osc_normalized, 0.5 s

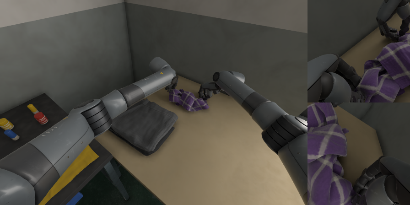R 764 -242 765, 0 0 -100, 83 56 0, 1, tips 18 41 120, 24 57 123, 6 60 123, -13 57 121. L 747 -36 824, 0 1 -100, -86 51 1, 0, tips 16 -44 121, 24 -58 124, 6 -56 124, -13 -52 121. Base. Head 5 45. Camera 131 7 1337, 70 6 -71, 9 -100 0

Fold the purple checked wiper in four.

[-0.005, -0.009, 0.000, 0.000, 0.000, 0.000, 1.00, 0.008, 0.067, -0.031, -0.004, -0.041, -0.017, 0.000, -0.027, -0.011, 0.002, -0.015, -0.002, 0.000, 0.000, 0.000, 0.000, 0.000, 0.000, 1.00, 0.000, 0.000, 0.000, 0.000, 0.000, 0.000, 0.000, 0.000, 0.000, 0.000, 0.000, 0.000, 0.000, 0.000, 0.000, 0.000, 0.000]
